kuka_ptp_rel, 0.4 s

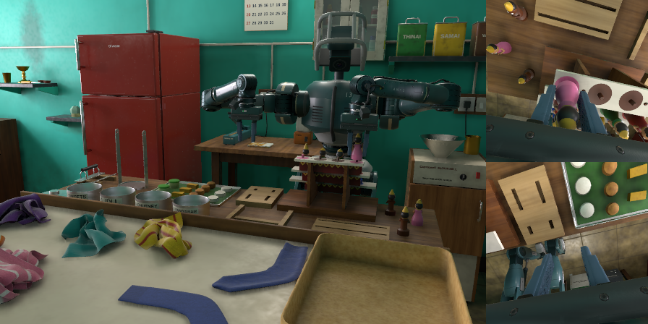R joints 92 72 -72 125 -78 105 -125, 344 -293 212, 0 0 -100, -1 -100 0, 42. L joints 103 33 -90 93 101 -96 62, 476 127 215, 1 0 -100, 1 -100 0, 34. Torso joints 329. Base. Camera 1822 228 475, -92 -33 -22, -34 94 1

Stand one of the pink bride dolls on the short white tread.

L: PTP_REL {A1 -1.03, A2 0.20, A3 -0.35, A4 0.57, A5 -0.90, A6 0.91, A7 0.21}
L: GRIP(0.5)
